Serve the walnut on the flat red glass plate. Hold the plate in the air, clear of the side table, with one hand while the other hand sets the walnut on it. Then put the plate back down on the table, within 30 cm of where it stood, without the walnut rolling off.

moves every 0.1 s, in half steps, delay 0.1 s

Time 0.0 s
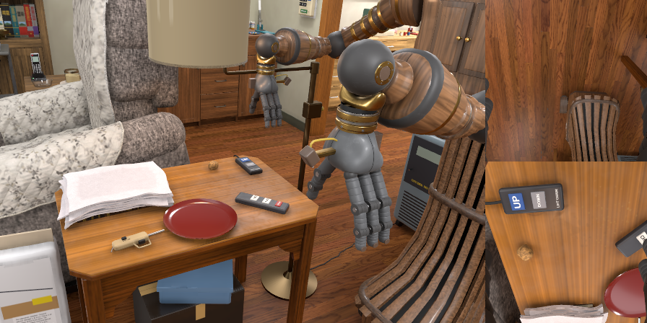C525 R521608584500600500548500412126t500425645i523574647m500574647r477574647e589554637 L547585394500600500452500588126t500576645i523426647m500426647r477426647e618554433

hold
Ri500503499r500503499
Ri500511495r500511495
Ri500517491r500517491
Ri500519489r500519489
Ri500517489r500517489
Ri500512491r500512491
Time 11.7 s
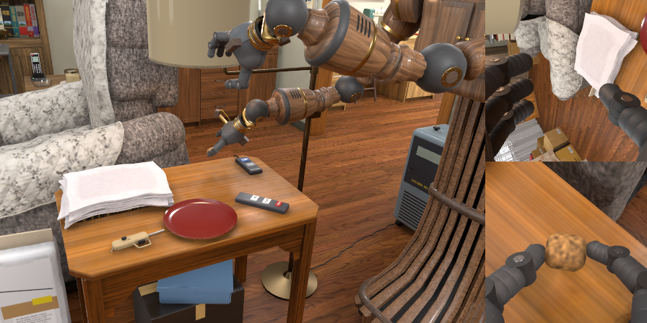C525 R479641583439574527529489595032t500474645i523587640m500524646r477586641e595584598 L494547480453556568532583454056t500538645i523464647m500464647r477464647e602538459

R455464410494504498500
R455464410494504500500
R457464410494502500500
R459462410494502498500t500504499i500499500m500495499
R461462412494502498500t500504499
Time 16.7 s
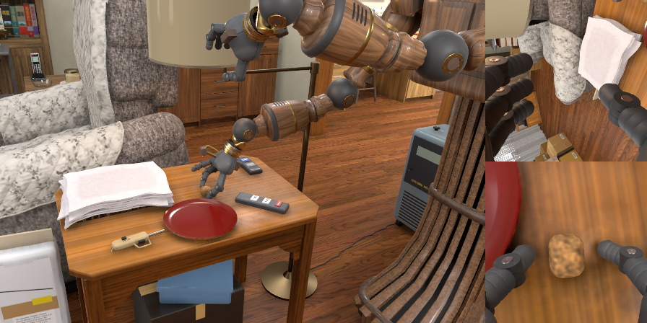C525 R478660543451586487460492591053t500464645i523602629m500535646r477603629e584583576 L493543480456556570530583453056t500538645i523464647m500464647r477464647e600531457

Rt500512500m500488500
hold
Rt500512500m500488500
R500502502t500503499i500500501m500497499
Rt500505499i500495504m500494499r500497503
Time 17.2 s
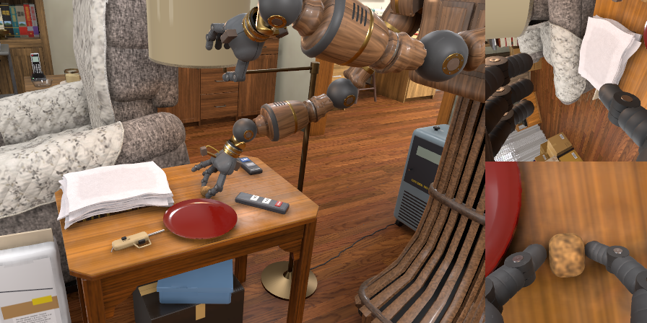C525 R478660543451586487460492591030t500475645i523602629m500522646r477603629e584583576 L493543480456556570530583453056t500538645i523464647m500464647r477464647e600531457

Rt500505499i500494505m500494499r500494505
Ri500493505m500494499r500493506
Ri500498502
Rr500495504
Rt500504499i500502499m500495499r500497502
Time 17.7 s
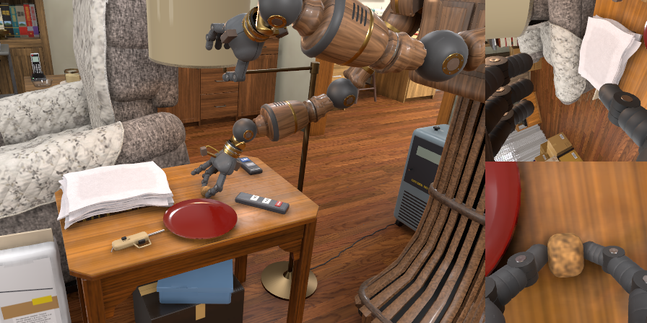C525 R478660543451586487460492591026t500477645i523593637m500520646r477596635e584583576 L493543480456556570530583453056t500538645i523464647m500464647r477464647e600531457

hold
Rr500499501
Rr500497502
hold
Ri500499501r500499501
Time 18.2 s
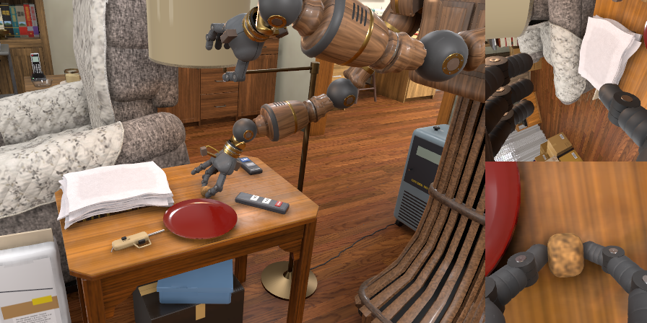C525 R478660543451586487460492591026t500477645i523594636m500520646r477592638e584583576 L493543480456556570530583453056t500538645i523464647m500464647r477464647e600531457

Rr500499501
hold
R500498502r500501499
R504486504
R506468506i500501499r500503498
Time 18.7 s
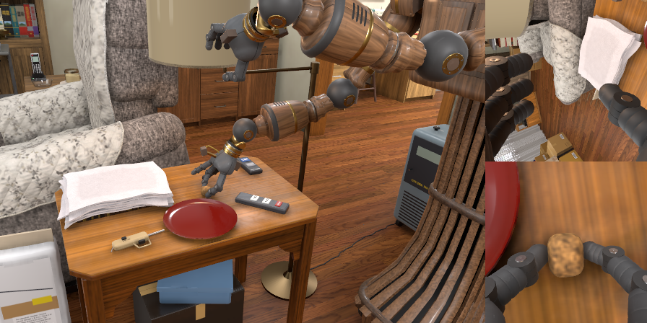C525 R478660544451586487460491591026t500477645i523593637m500520646r477591639e584583576 L493543480456556570530583453056t500538645i523464647m500464647r477464647e600531457

R504440498500502500500t500503500m500496499r500504497
R495420484498506500500i500502498r500505496
R472428459496518496500
R447448437494528494500t500503499i500504497
R434462423494534492500
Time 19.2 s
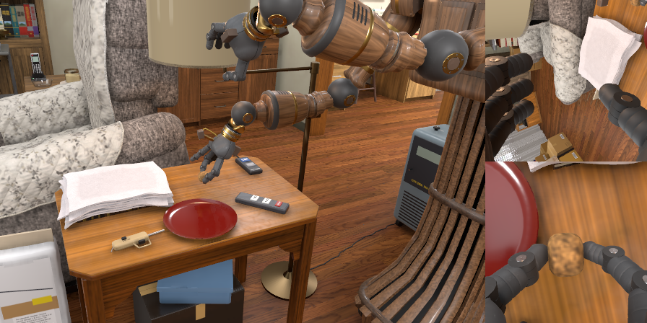C525 R475644539451587489469494595026t500477645i523591639m500520646r477591638e584583577 L493542480456556570530583453056t500538645i523464647m500464647r477464647e600531457

R434470421494536492500
R444468427494534494500
R457466434494530494500
R469470450496524496500m500495498
R482476467498516498500t500504499m500494498
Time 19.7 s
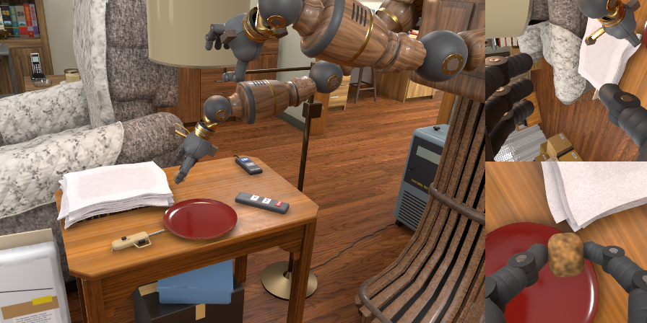C525 R459635518455589499501501600026t500477645i523593637m500520646r477591639e562561550 L493543480456556570530583453056t500538645i523464647m500464647r477464647e600531457

R493488484498508498500m500495499
Rm500496499
R500500500
Rt500503499i500503498r500505496
hold
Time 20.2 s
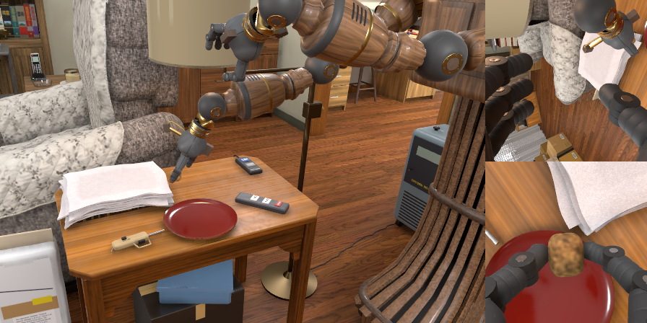C525 R458634516456590500505502600026t500477645i523593637m500520646r477591639e560557547 L493543480456556570530583453056t500538645i523464647m500464647r477464647e600531457

hold
hold
L500502502
Re506518504 L500508502e500508500
Re508528506 L502512500e500514500
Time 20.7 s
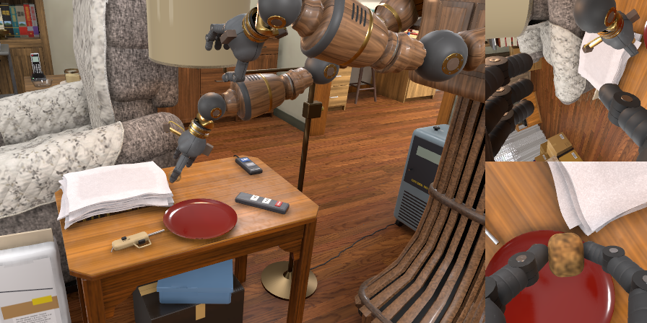C525 R458634516456590500504502600026t500477645i523596635m500520646r477592638e560557547 L493543480456556570530583453056t500538645i523464647m500464647r477464647e600531457

R500498502e506530506 L502516500e500518500
Re506528504 L500516500e500518500
Re506532504 L500522500e500522500
Re506534504 L500524500e500526500
Re506536504 L502528500e500528500
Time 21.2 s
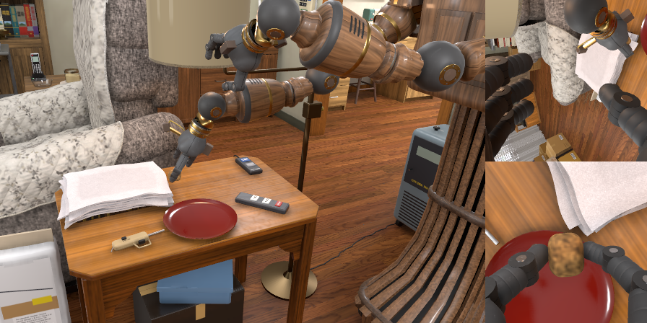C525 R458633516456590500504502600026t500477645i523596635m500520646r477592638e561565549 L493549480456556570530583453056t500538645i523464647m500464647r477464647e600536457

Re504538504 L502530500e500532500
Re504542504 L500534500e500534500
Re502542502 L500536500e500536500
Re502542502 L500536500e500538500
Re500542502 L502540500e500542500
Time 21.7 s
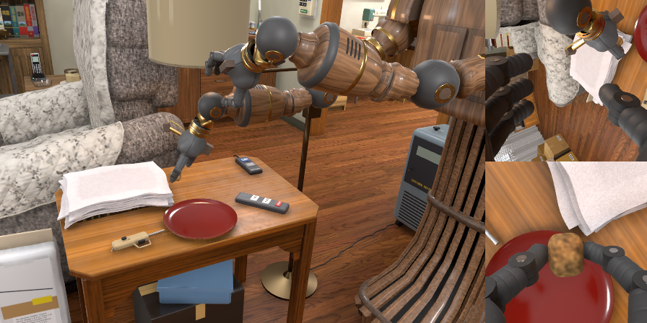C525 R458633516456590500504502600026t500477645i523596635m500520646r477592638e562578550 L492559480456556570530583453056t500538645i523464647m500464647r477464647e600547457

Re500542502 L502542500e500544502
Re500540500 L500542502e500542502
Re498538500 L500542502e500542500
Re498538500 L502544500e500542500
Re496536498 L502544500e500544500
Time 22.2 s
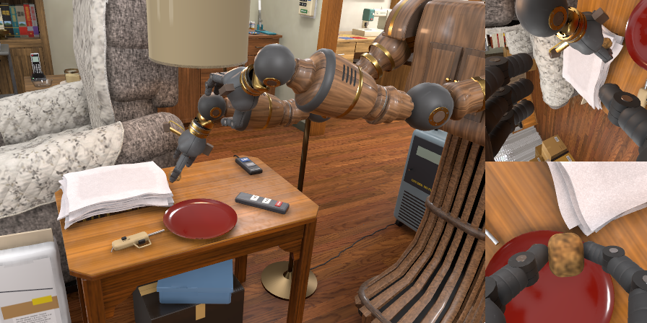C525 R458634516456590500504502600026t500477645i523596635m500520646r477592638e562589550 L493572480456556570530583453056t500538645i523464647m500464647r477464647e600559457

Re496536498 L500544500e500542500
Re496536498 L500544500e500542500
R500498500e494534498 L500542500e500544500
Re494534498 L502542500e500544500
Re494534498 L502540500e500542500
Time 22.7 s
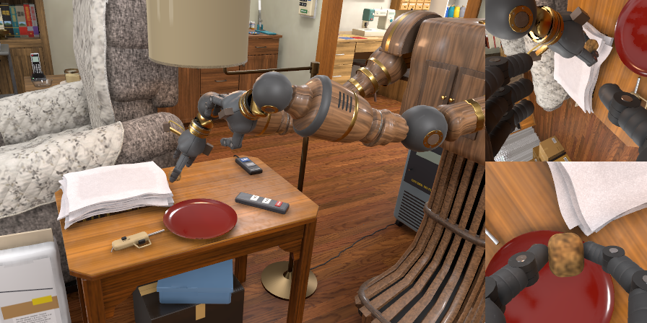C525 R458633516456590500504502600026t500477645i523596635m500520646r477592638e560599550 L493584480456556570530583453056t500538645i523464647m500464647r477464647e600571457

Re494532496 L500538500e500540500
Re494532496 L500536500e500540500
Re492532496 L502536500e500540500
Re494528496 L502534502e500538500
Re494522496 L500528500e500530500
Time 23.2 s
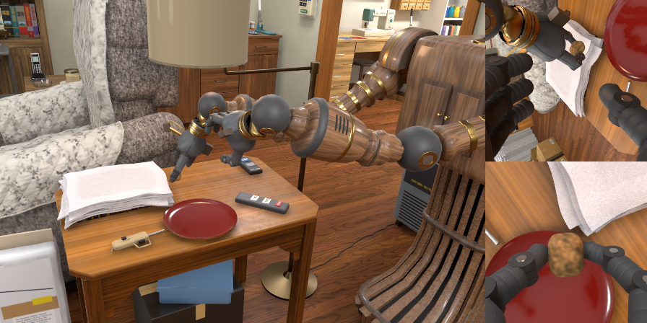C525 R458633516456590500504502600026t500477645i523596635m500520646r477592638e558607549 L493594480456556570530583453056t500538645i523464647m500464647r477464647e600583457

Re496518496 L500526500e500526500
R502500500e496518498 L500524500e500524500
Re498516498 L502522502e500522502
Re498512498 L502518502e500518502
R500500500e498510498 L500514500e500514500
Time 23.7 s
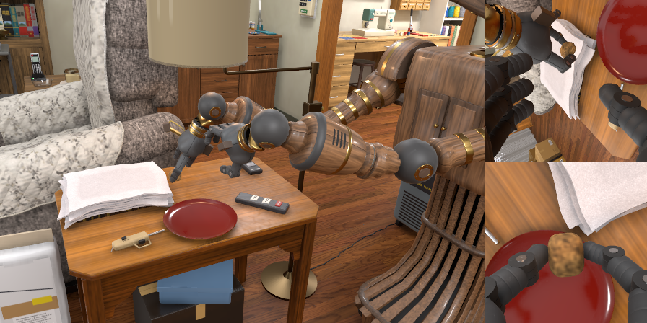C525 R458633516456590500504502600026t500477645i523596635m500520646r477592638e557611549 L493600480456556570530583453056t500538645i523464647m500464647r477464647e600588457

L500510500
L500506500
hold
hold
L502500500
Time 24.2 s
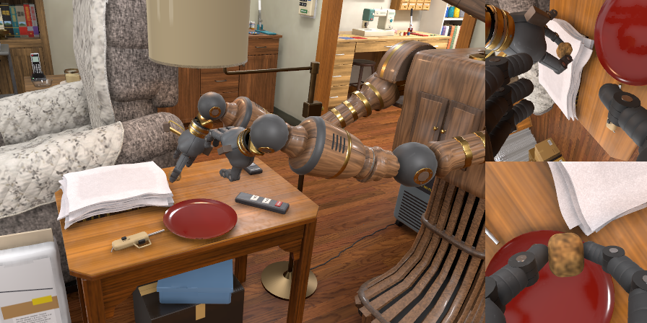C525 R458633516456590500504502600026t500477645i523596635m500520646r477592638e557612549 L493602480456556570530583453056t500538645i523464647m500464647r477464647e600590457

L502502500
Re500506500 L500504500e500508500
L500508500e498510500
R500498500e498510498 L500512500e500514500
Re496510498 L500514500e500516500
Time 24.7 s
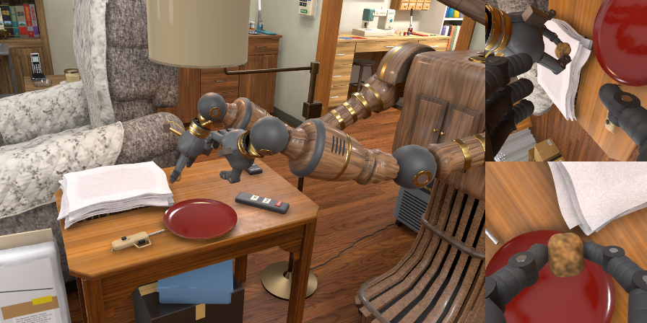C525 R458634516456590500504502600026t500477645i523596635m500520646r477592638e556614548 L493604480456556570530583453056t500538645i523464647m500464647r477464647e600592457

Re496512498 L502518500e500520500
Re496514498 L502522500e500522500
R500496500e494514496 L500526500e500526500
Re494518496 L500528500e500530500
Re494518496 L500530500e500532500
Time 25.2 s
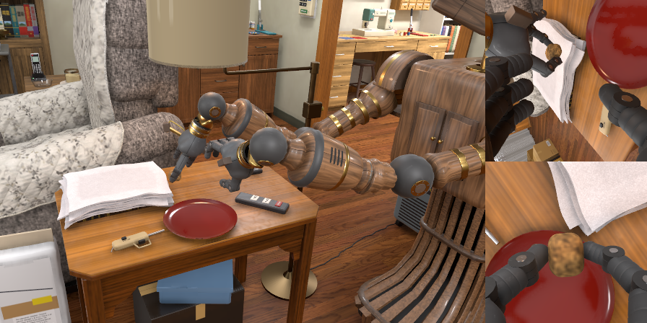C525 R458633516456590500504502600026t500477645i523596635m500520646r477592638e555617548 L493611480456556570530583453056t500538645i523464647m500464647r477464647e600599457

Re492518496 L500534500e500534500
Re492520496 L502536500e500536500
Re492520494 L502538500e500540500
Re492520494 L500540500e500540500
Re492520494 L500540500e500542500
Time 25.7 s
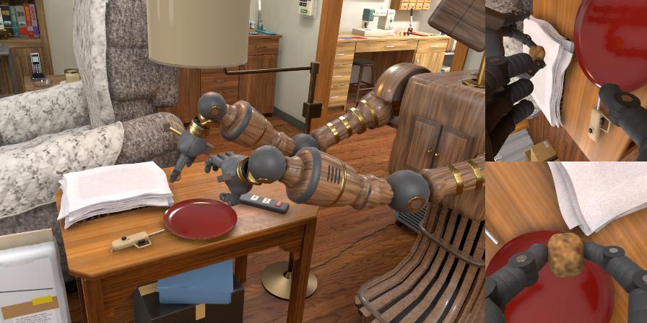C525 R458633516456590500504502600026t500477645i523596635m500520646r477592638e552623546 L493621480456556570530583453056t500538645i523464647m500464647r477464647e600609457

Re492520494 L500542500e500542500
Re492518494 L502544502e500544500
Re492518494 L502544500e500544502
Re492518494 L500544500e500542500
Re492518494 L500544500e500542500
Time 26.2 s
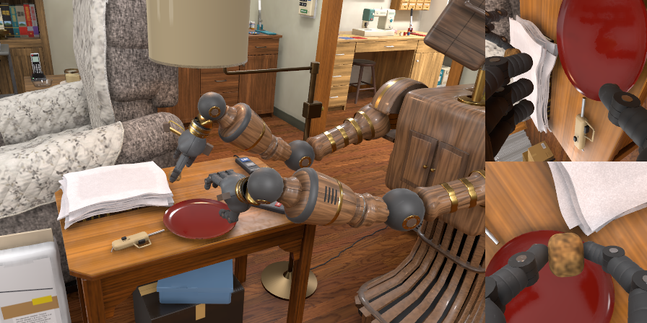C525 R458633516456590500504502600026t500477645i523596635m500520646r477592638e550628545 L493634480456556570530583453056t500538645i523464647m500464647r477464647e600621457

Re492516494 L500544500e500544500
Re492516494 L502544500e500544500
Re492514494 L500542500e500542500
Re494514494 L500540500e500542500
Re494514494 L500538502e500542500
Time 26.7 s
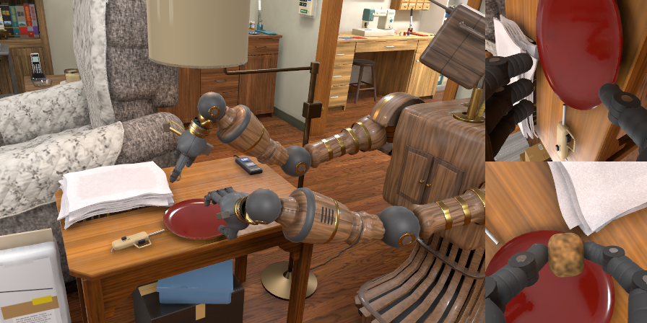C525 R458633516456590500504502600026t500477645i523596635m500520646r477592638e548631544 L493644480456556570530583453056t500538645i523464647m500464647r477464647e600631457

Re492512494 L502538502e500542500
Re494512494 L502536500e500540500
Re496510496 L500532500e500536500
Re496510496 L500528500e498532498
Re498506498 L500528500e500528500
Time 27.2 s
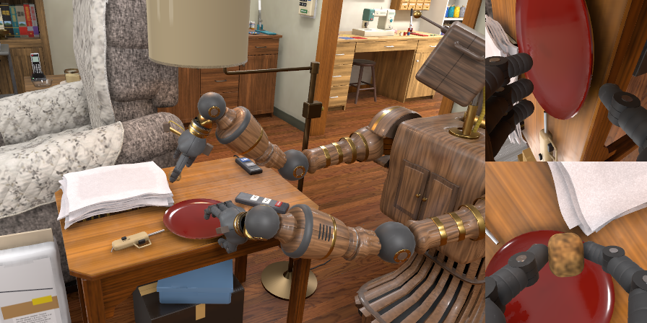C525 R458633516456590500504502600026t500477645i523596635m500520646r477592638e546634542 L493655480456556570530583453056t500538645i523464647m500464647r477464647e600644457

R502500502e498508498 L500526500e500524500
Re498506498 L502522500e500520500
R500502500e500506498 L502518500e500520500
L500514500e500516500
R500500500 L500510500
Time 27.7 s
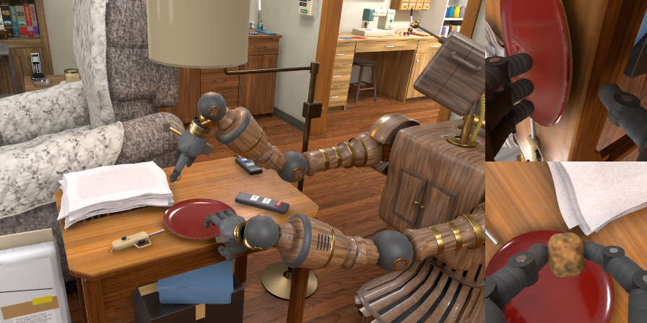C525 R458634516456590500504502600026t500477645i523596635m500520646r477592638e545635541 L493661480456556570530583453056t500538645i523464647m500464647r477464647e600649457

L500506500
hold
hold
hold
hold
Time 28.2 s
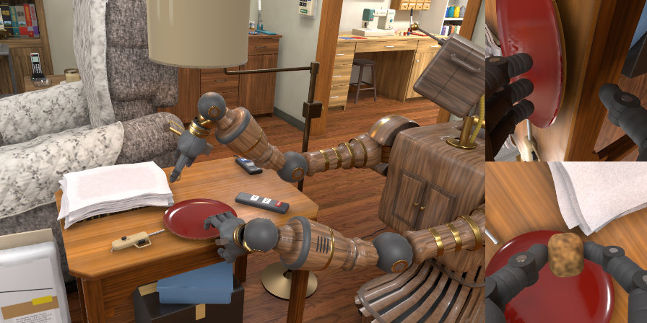C525 R458634516456590500504502600026t500477645i523596635m500520646r477592638e545635542 L493662480456556570530583453056t500538645i523464647m500464647r477464647e600650457

R505498488502504500500 L502504502
R511496471502506500500 L500508502
R519492449504508502500 L500516500
R527490433508512502500 L502524498
R536490416510514501500 L506528492504500504500
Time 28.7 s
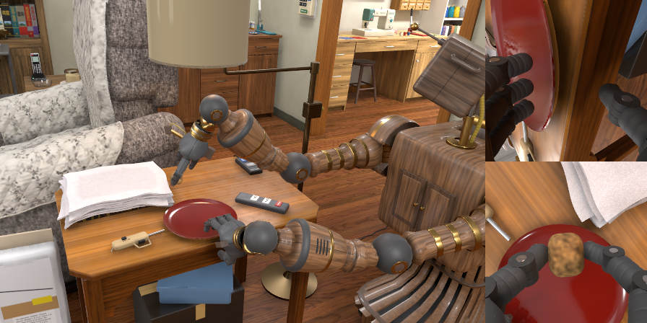C525 R461633509456590505510500600026t500477645i523596635m500520646r477592638e547634537 L493665480456556570530583453056t500538645i523464647m500464647r477464647e600651457

R542490412510514501500 L511524483508500508500
R544490412508514502500 L519518473515500511500
R546490416508514504500 L522512465521500513500
R548492421508514506500 L524510459523500513500
R546496430508512504500 L526510459523500515500i500503500r500503500
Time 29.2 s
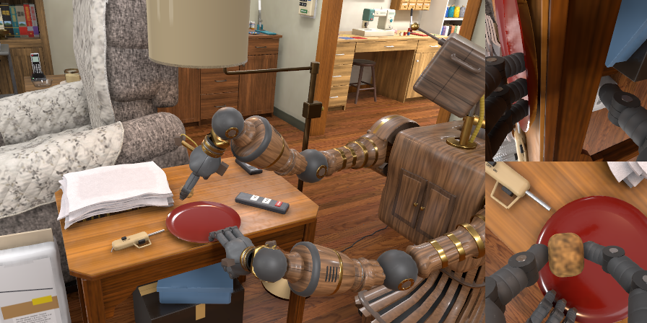C525 R473630483455587520525491596026t500477645i523596635m500520646r477592638e558622517 L497669473451540577521592466058t500538645i523461647m500462647r477461647e606663453

R535496450506508504500 L522510465525500515500i500504500m500502500
R522498469504504502500 L519510473525500515500
R509500486 L509510486523500515500i500505499m500503500r500504499
R502500496500500500500 L500508500521500513500i500505499r500504499
L489506515519500511500m500503499r500504499
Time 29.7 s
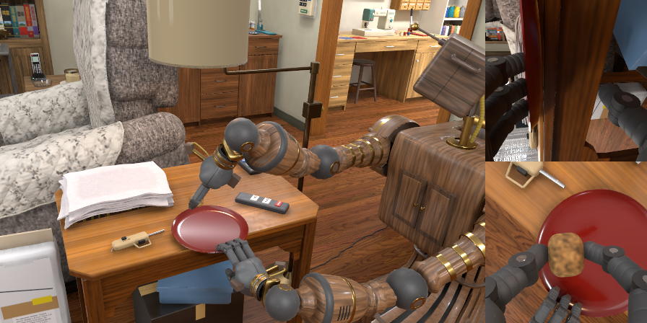C525 R478630475455586525529488595026t500477645i523596635m500520646r477592638e562617513 L500670468447516583508599486056t500538645i523463647m500464647r477463647e611671449

L483504525519500511500t500496500i500501500m500505500r500501500
L481502529517500511500t500496499i500502500m500502500r500502500
L483498529512500509500t500487497i500506499m500506499r500506499
L489494521508500506500t500479494i500511498m500510498r500511498
L493494512506500504500t500478494i500512498m500512498r500512498
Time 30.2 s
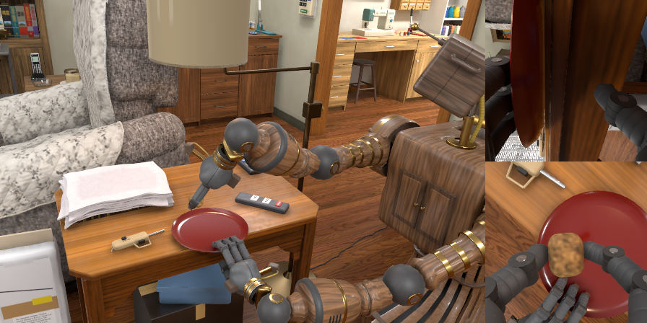C525 R478630475455586525529488595026t500477645i523596635m500520646r477592638e562617513 L496670474447500585500600499041t500528643i523469646m500469646r477469645e609668451

L496496504506500504500t500480493i500511498m500511498r500511498
L498498502504500502500t500489496i500507499r500507499
L500498502504500502500t500489497i500512498m500513497r500512498
L500498502504500502500t500495501i500510499m500511499r500510499
L500500502504500502500t500492498i500512498m500512498r500512498
